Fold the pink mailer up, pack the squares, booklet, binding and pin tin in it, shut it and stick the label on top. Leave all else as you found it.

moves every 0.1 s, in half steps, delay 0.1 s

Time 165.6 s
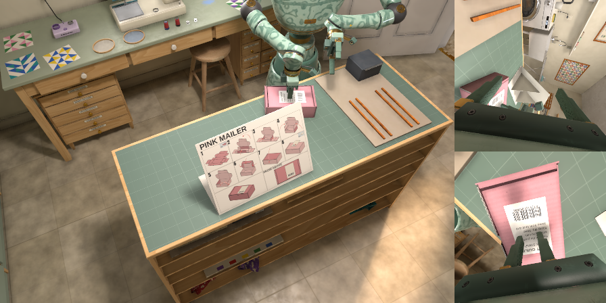C554 R555783535503600500498500400028e514718595 L601756547491530405497405470110e676741616

R535510502
R516524500
R502520500
hold
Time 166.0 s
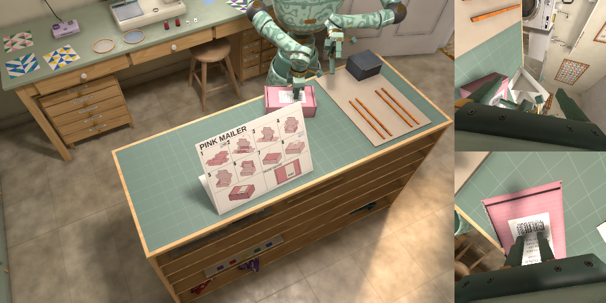C554 R560786535502600500498500400028e519719594 L601756547491530405497405470110e676741616

R502492501
R506480501
R527480500
R544492502
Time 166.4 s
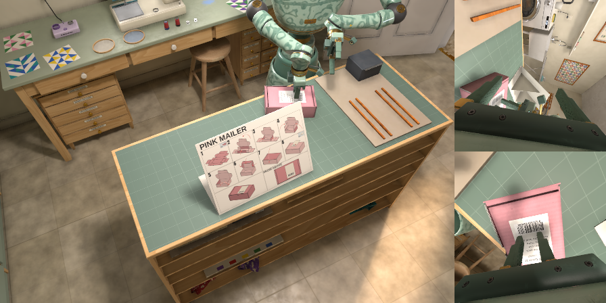C554 R562784535502600500498500400028e521718594 L601756547491530405497405470110e676741616

R537510501
R516524500
R502520500
R498508500
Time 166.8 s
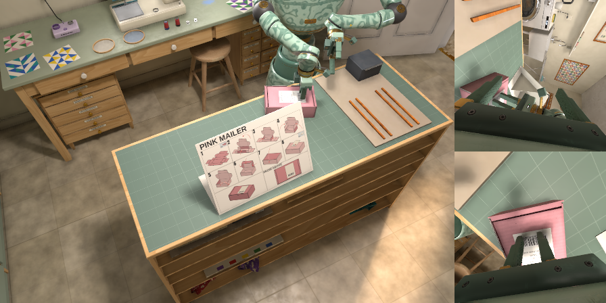C554 R567786535502600500498500400027e526720594 L601756547491530405497405470110e676741616

hold
hold
hold
R498488500
R498468500502500500517
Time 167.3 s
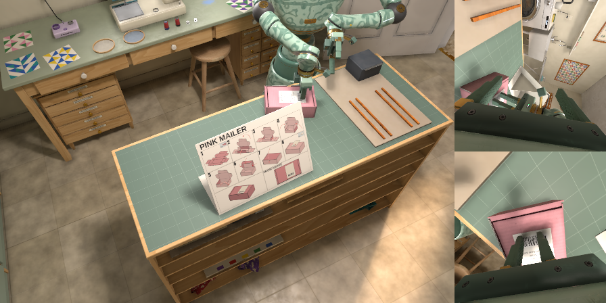C554 R567786535502600500498500400028e526719594 L601756547491530405497405470110e676741616

R492446502e482466494
R484432502500500500530
R474422502 L500498502
R467416502500500500527
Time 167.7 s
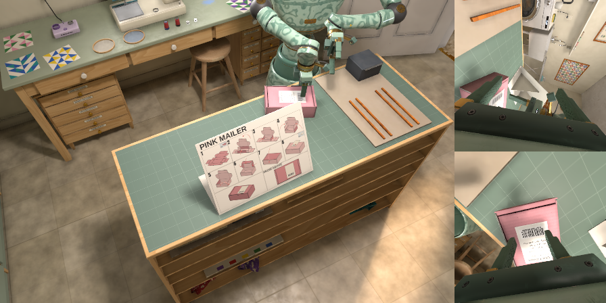C554 R565774535502600500498500400075e520712593 L601756547491530405497405470110e676741616

R463418501
R466428502500500500509
R474448502
R484468502
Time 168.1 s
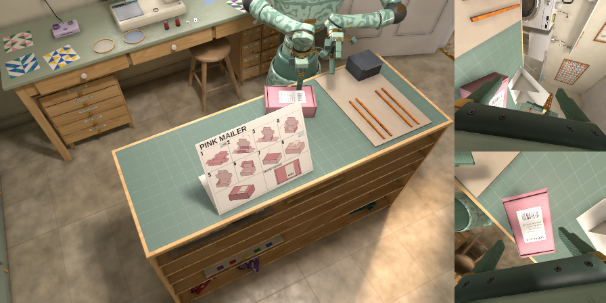C554 R558758535503600500498500400110e513704593 L601756547491530405497405470110e676741616

R492486500
R498494500
hold
hold
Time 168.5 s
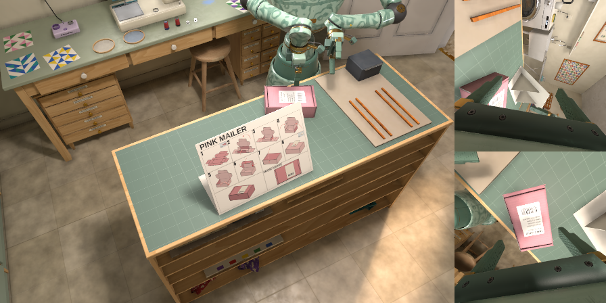C554 R556755535503600500498500400110e512703594 L602756547491530405497405470110e676741616

hold
hold
hold
hold
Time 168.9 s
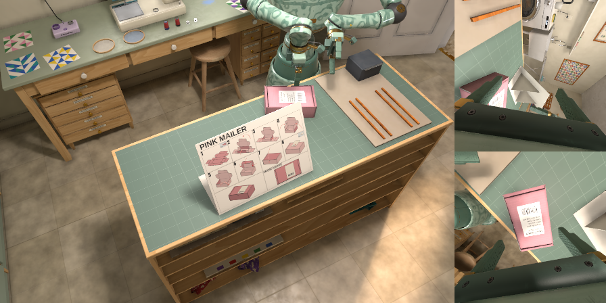C554 R556755535502600500498500400110e513703594 L601756547491530405497405470110e676741616

hold
hold
hold
hold
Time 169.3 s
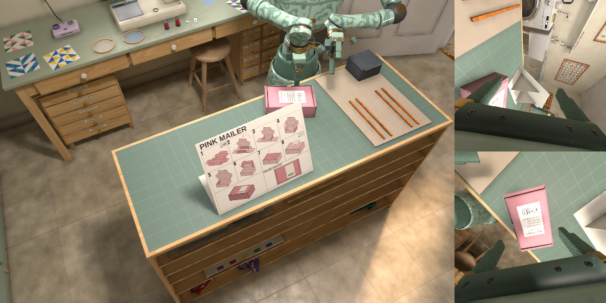C554 R556755535502600500498500400110e513703594 L601756547491530405497405470110e676741616

done
